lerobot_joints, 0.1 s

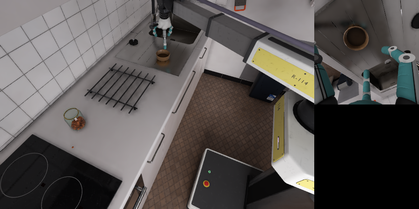R joints 30 184 217 -6 -80 30, 808 -456 1049, 11 -17 -98, 50 -84 20, 125, tips 0 -114 126, 42 24 147, -42 24 147. Torso joints 810. Camera 403 500 1641, 27 -56 -78, -91 -42 -1
{"j1.pos": 29.5, "j2.pos": 183.9, "j3.pos": 216.9, "j4.pos": -5.6, "j5.pos": -79.7, "j6.pos": 30.3, "grip.pos": 88, "thumb_x.pos": 0.0, "thumb_y.pos": -114.1, "thumb_z.pos": 125.8, "index_x.pos": 42.1, "index_y.pos": 24.2, "index_z.pos": 146.8, "middle_x.pos": -42.0, "middle_y.pos": 24.0, "middle_z.pos": 146.8, "t1.pos": 810.3}

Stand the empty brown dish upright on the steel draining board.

{"done": true}
